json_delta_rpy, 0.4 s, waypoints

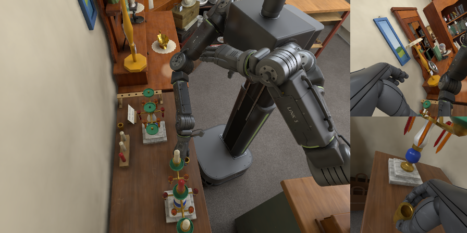R 432 191 66, -16 19 -97, 76 65 0, 24, tips 13 19 105, 20 56 105, 5 55 105, -8 34 52, -17 33 47. L 317 125 562, -2 -48 -88, -45 79 -42, 81, tips 13 10 103, 18 -89 104, 3 -90 105, -11 -90 102, -24 -88 86. Base. Camera 619 512 951, -22 -54 -81, -93 38 0

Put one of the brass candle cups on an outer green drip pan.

{"right": {"position": {"x": 24.7, "y": -41.2, "z": 103.8}, "rotation": {"roll": 0.2, "pitch": 0.5, "yaw": 1.0}, "grip": 0.11, "thumb": {"thumb_x": 0.0, "thumb_y": 12.9, "thumb_z": -3.0}, "index": {"index_x": -1.1, "index_y": -7.2, "index_z": -1.9}, "middle": {"middle_x": 0.0, "middle_y": -7.1, "middle_z": -2.0}, "ring": {"ring_x": 0.1, "ring_y": 0.9, "ring_z": -3.2}, "little": {"little_x": -0.2, "little_y": 1.0, "little_z": -2.7}}, "left": {"position": {"x": 0.2, "y": -0.7, "z": 0.0}, "rotation": {"roll": 0.1, "pitch": 0.0, "yaw": 0.0}}, "base": {"forward": 0.0, "left": 0.1, "turn_left": 0.0}}
